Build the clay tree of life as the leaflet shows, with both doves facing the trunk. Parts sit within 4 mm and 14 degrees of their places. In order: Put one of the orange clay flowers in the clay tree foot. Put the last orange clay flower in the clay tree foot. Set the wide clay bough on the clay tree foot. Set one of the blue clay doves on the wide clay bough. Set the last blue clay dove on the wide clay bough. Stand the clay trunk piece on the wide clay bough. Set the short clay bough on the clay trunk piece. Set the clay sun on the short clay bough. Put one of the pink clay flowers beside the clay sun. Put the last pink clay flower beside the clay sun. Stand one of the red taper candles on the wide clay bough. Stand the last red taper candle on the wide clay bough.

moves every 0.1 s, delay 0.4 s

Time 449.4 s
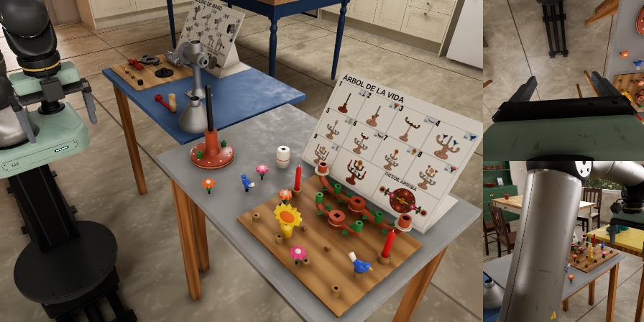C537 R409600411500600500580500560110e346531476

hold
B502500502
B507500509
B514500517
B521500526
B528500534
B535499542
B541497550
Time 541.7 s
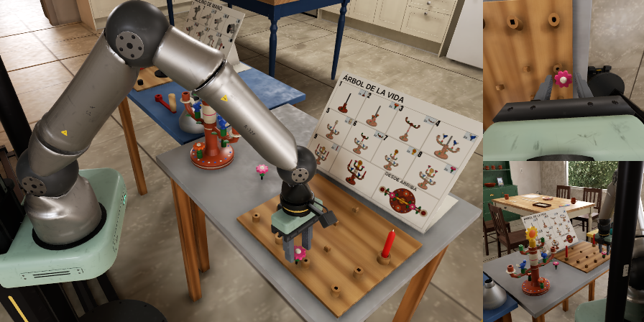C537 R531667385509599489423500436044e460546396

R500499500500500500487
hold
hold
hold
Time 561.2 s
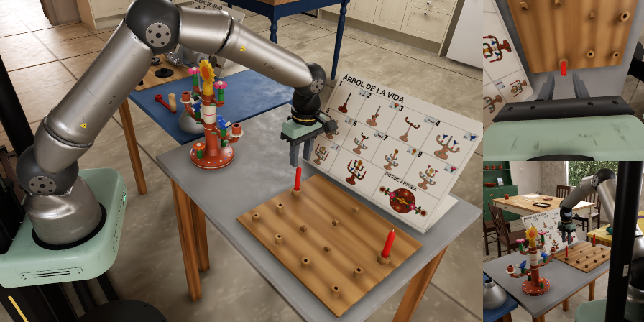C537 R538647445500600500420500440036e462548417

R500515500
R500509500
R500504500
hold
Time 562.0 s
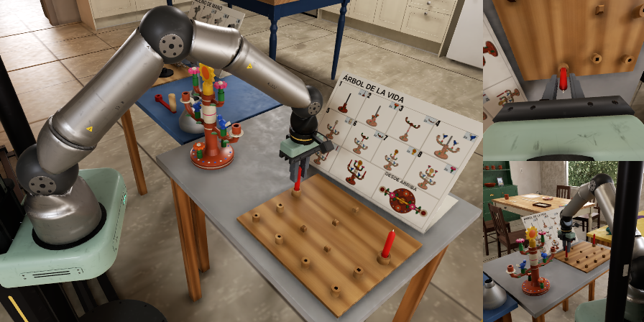C537 R538660445500600500420500440023e466553418

hold
R500500500500500500497
R500500500500500500506
hold
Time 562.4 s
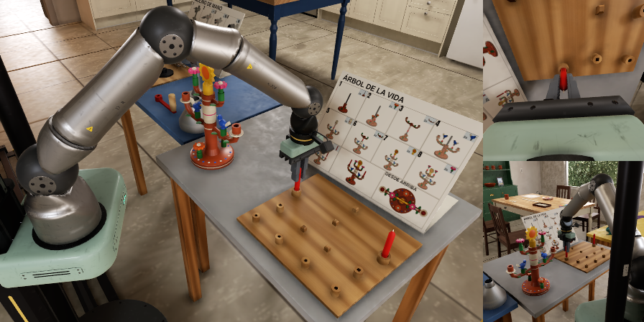C537 R538661445500600500420500440013e466553418

hold
R500493500
R499486501
R497476502
R494468503
R485463508
R476461513500499501500
R470461518499498500500
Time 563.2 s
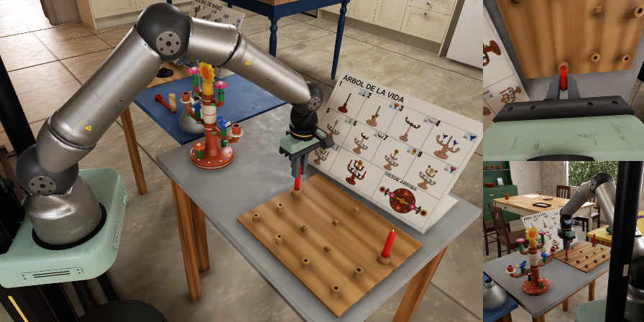C537 R537655445500600500420500440013e464551417

R467463519499498500500
R466466520500498501500
R465467520
R464468520500499501500
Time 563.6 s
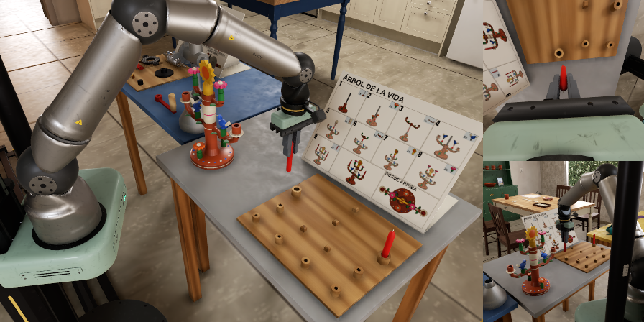C537 R530640449500600500420500440013e456544417

R463470521500498501500
R465475520
R468480518
R475487515
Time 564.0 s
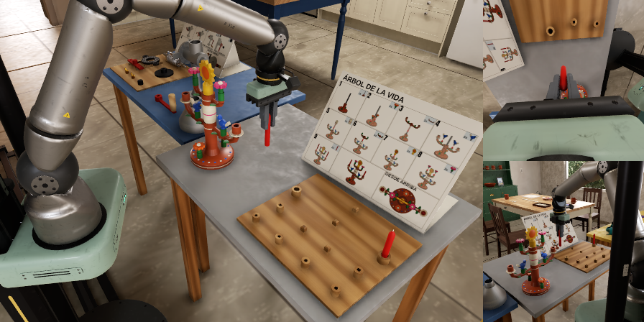C537 R512623459500600500422500438013e439533417

R481495511
R489504506
R496509503500499500500
R500508501
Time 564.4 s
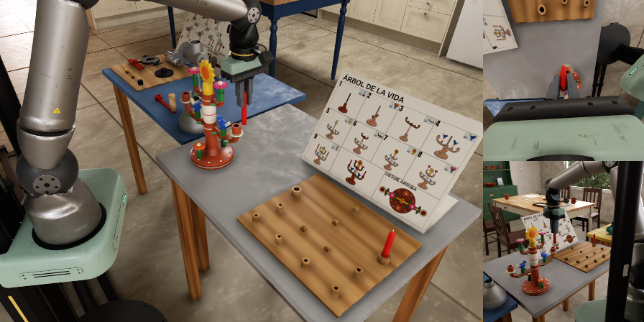C537 R498614467500600500423500437013e429529416

hold
hold
hold
hold
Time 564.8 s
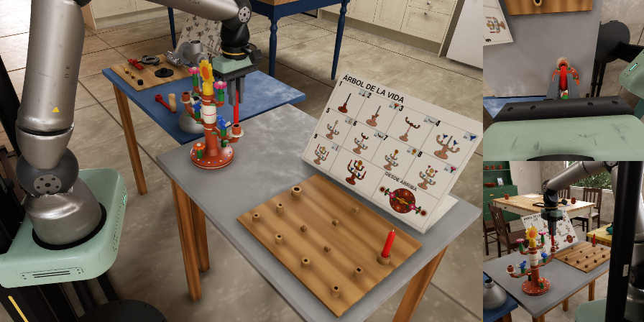C537 R495616469499600500423499436013e428529417

R500500500
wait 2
R500501500
R500503500
R500504501
R500505501
R500505500
R500505500
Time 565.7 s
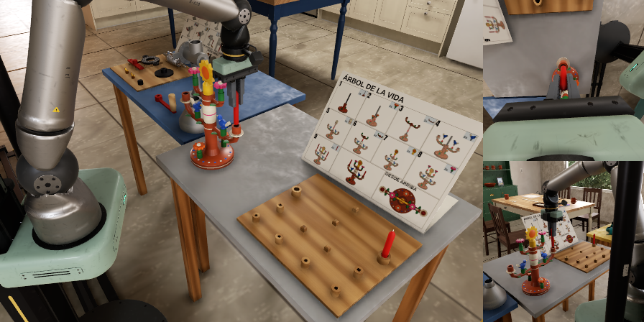C537 R495617469499600500423499436013e428529417

R500505500
R500505500
R500505500
R500505500
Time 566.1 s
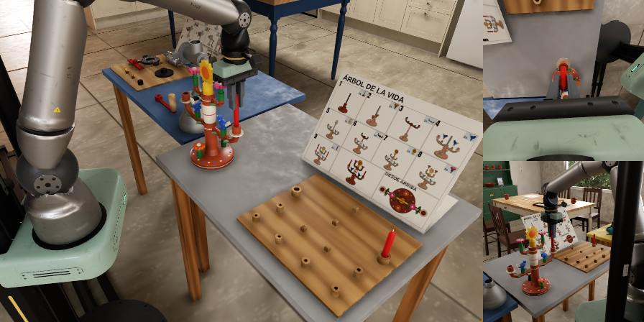C537 R496619469499600500423499436013e429529417

R500504500
R500504500
R500505500
R500504500
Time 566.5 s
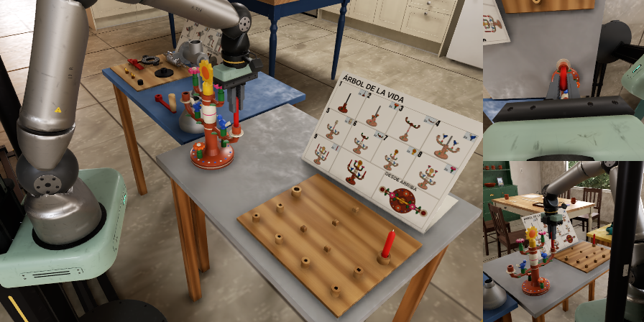C537 R495621469499600500423499436013e429529418

R500502500
R500501500
hold
hold
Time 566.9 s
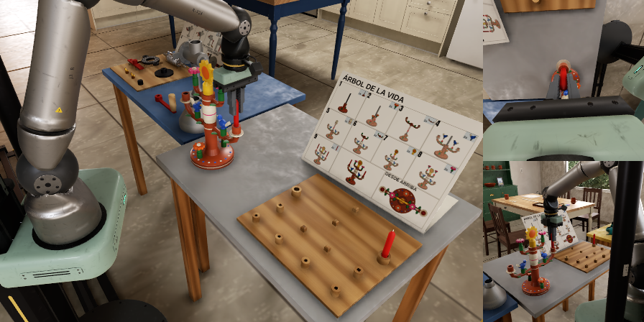C537 R495623469499600500423499436013e430530418

R500500500500500500512
hold
hold
hold
hold
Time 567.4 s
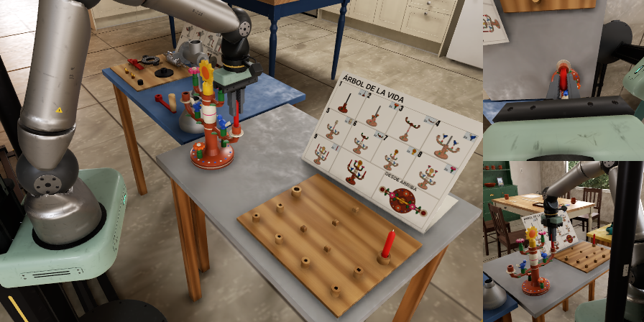C537 R495623469499600500423499436013e430530418

hold
R500494500
R500486500
R500477500
R501471499
R503474496
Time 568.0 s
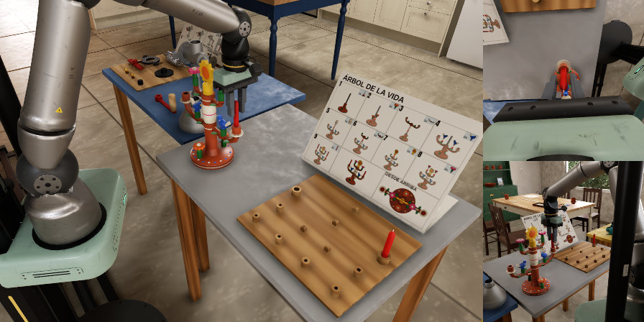C537 R496623469499600500423499436025e430530418

R508481492
R519489483499501500500
R529495473499501499500
R535501466498500498500
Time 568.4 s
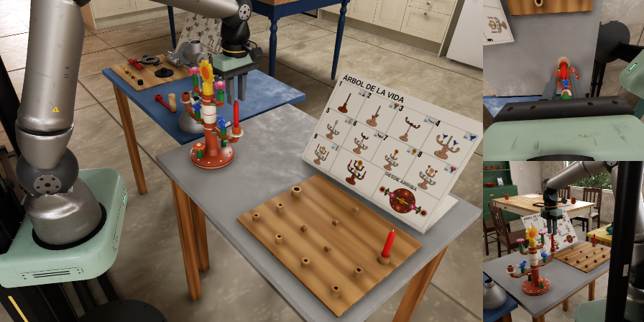C537 R496612469500600500423500436025e427528416

R538504463497500498500
R539507464497501497500e518507500
R539509463497501497500
R538509463497501497500
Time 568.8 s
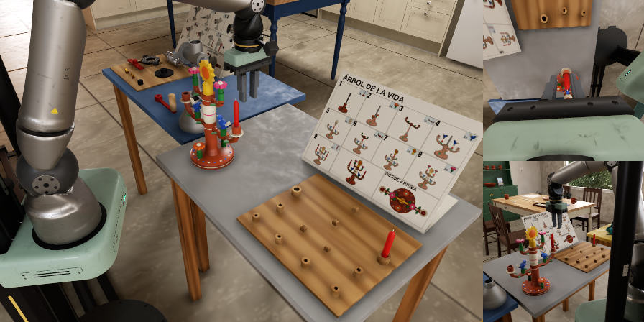C537 R505608460501600499423500437025e429529415

R539510463496501497504
R538511464496501497500
R538512464497501497503
R538513463497501497500
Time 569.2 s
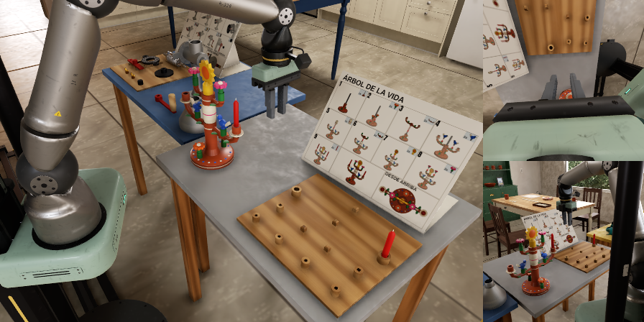C537 R525612441505600493422499438025e440533414

R538514464497501497503
R537515464497501496500
R537515464496500496500
R537516465496500497500
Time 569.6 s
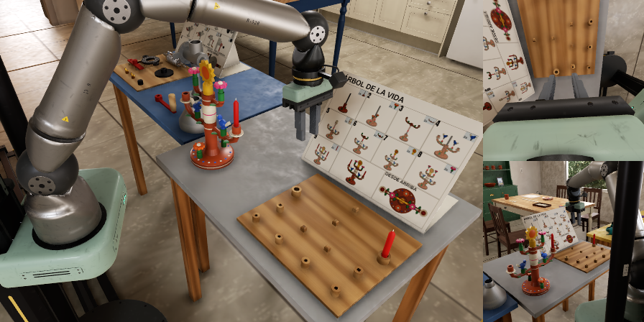C537 R542617425508599488421499439032e451539411

R538518465497501497500
R537519465497501497500
R535520465497501497500
R534523467497501497500
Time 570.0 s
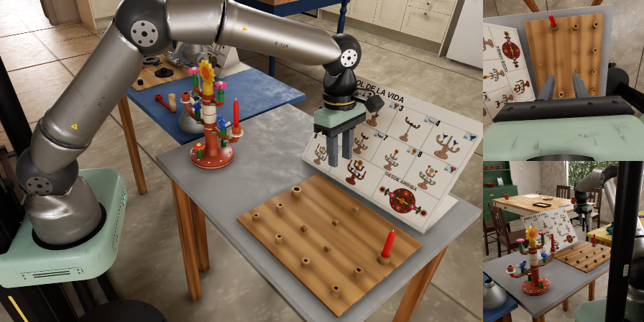C537 R558624410512598483421499439035e463549408

R532525470
R526526477
R518526483
R509521492
